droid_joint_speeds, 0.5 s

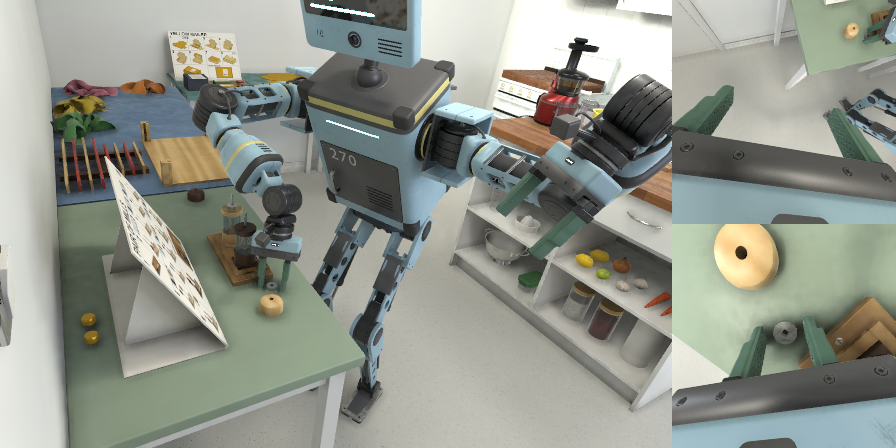R joints 122 6 -116 96 -103 58 65, 484 36 15, 22 11 -97, 50 -86 2, 43. L joints 117 67 -40 69 95 -115 -40, 497 527 389, 33 -39 -86, -76 -65 0, 110. Torso joints 403. Base. Camera 1127 622 678, -73 -48 -49, -60 80 11

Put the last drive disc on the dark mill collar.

[0.00, 0.01, 0.00, 0.01, 0.00, 0.00, 0.00, 1.00, 0.00, 0.00, 0.00, 0.00, 0.00, 0.00, 0.00, 0.00, 0.000, 0.000, 0.000, 0.000]
